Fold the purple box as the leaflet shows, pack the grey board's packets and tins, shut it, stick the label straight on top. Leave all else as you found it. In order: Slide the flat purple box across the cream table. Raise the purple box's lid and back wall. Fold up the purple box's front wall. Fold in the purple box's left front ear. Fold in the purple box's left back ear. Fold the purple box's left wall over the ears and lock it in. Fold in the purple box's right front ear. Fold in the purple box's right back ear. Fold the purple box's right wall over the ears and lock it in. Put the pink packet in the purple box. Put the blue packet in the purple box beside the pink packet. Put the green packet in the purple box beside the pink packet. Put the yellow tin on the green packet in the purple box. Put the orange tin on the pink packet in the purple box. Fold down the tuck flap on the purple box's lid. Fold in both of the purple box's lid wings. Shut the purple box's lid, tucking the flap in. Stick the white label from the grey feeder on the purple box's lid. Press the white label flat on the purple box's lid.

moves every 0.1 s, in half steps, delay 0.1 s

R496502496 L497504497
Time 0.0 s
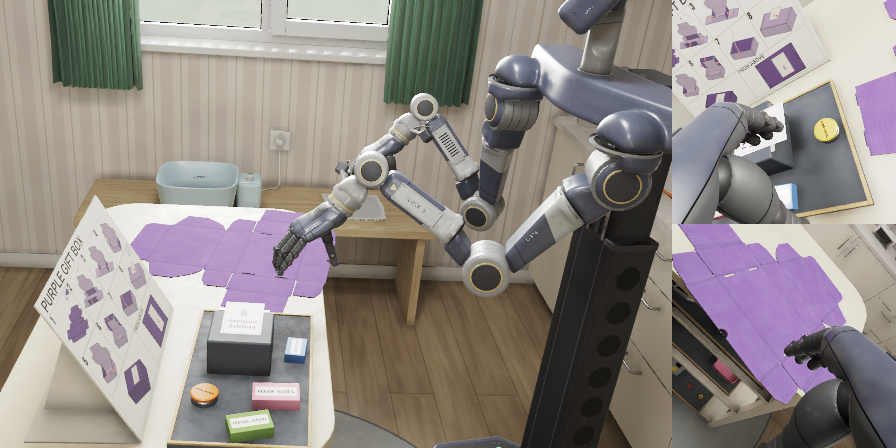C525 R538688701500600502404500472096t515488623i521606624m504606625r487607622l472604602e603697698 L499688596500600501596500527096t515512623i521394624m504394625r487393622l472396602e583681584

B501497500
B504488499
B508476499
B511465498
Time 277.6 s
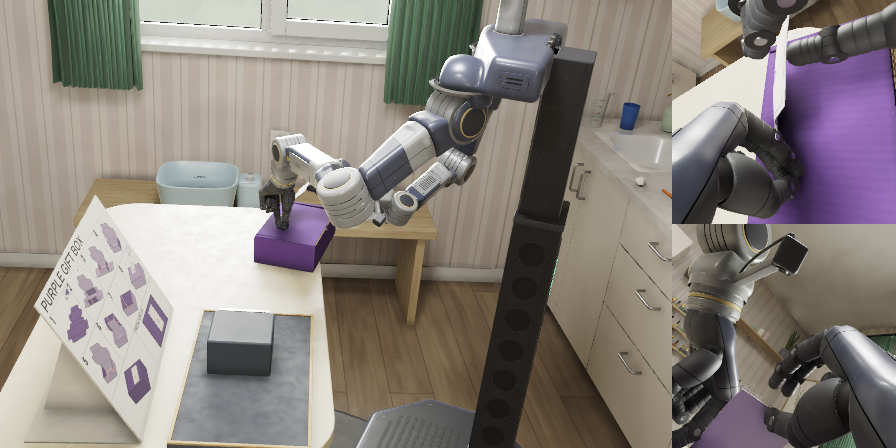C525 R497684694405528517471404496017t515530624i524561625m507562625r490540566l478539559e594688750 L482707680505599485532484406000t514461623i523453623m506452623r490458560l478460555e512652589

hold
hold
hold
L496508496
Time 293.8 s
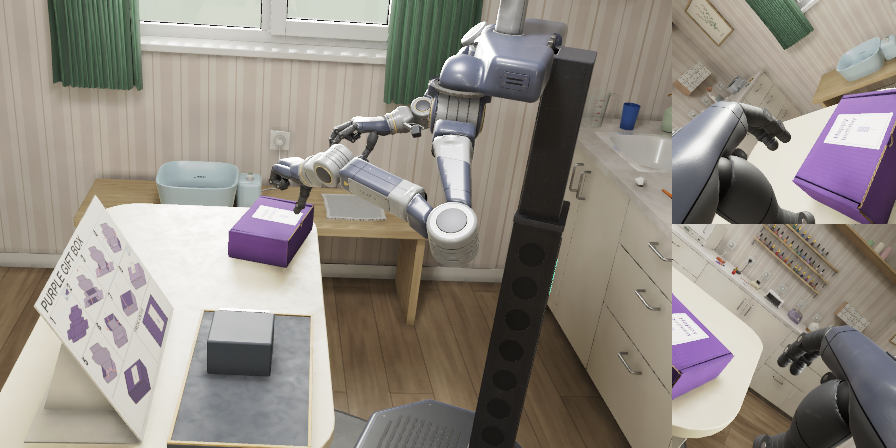C525 R520682745447584493417446485069t515505625i524589626m506589625r490540566l478539560e608613802 L486677656476591533551541424070t515496624i524411626m506410625r490460566l479461560e561655563

R506482557501488482500
R501494527
hold
hold
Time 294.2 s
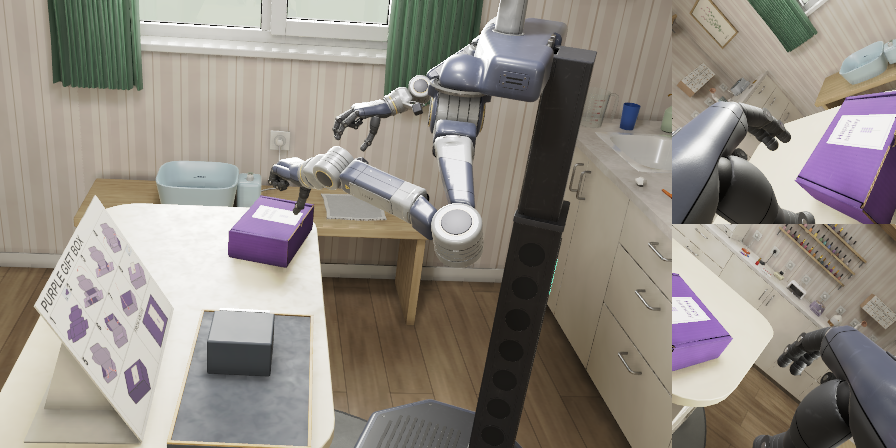C525 R524677758459590489413457476069t515505625i524589626m506589625r490540566l478539560e623604798 L486677655476590535551543426070t515496624i524411626m506410625r490460566l479461560e563655564

hold
hold
hold
L497504494
hold
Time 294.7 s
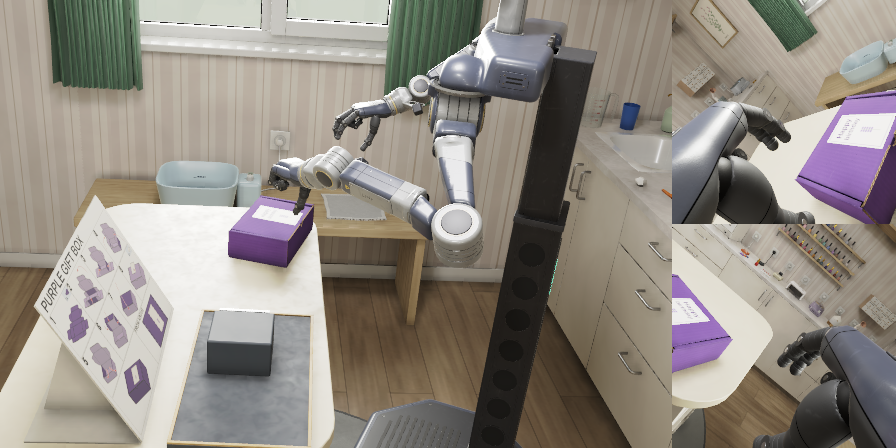C525 R524677758458590489413457476069t515505625i524589626m506589625r490540566l478539560e623604798 L486677654476591535552543426070t515496624i524411626m506410625r490460566l479461560e563655564

hold
R493504490
hold
hold
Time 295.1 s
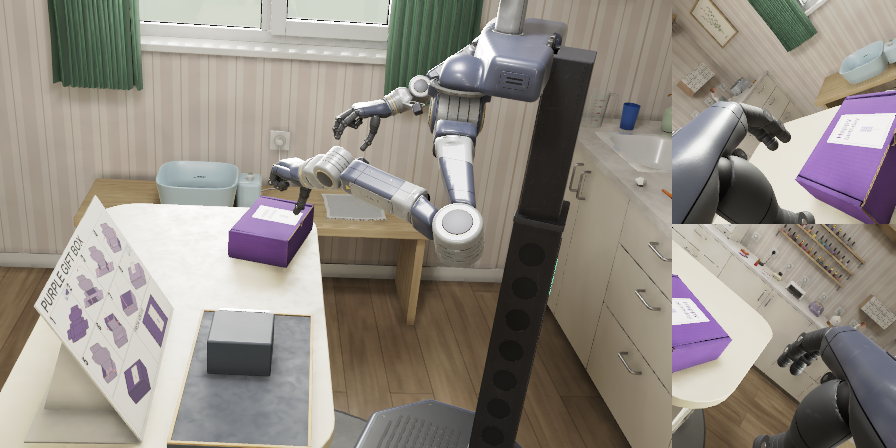C525 R524677758458590489413457477069t515505625i524589626m506589625r490540566l478539560e623604798 L486677654476591535551543426070t515496624i524411626m506410625r490460566l479461560e564655563

hold
hold
hold
hold
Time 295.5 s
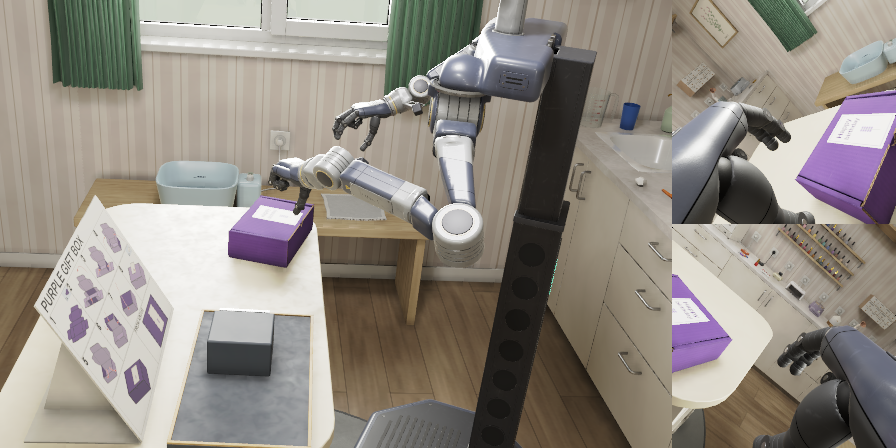C525 R523677758458590489413457477069t515505625i524589626m506589625r490540566l478539560e623604798 L486677654476591535552542426070t515496624i524411626m506410625r490460566l479461560e564655563

done
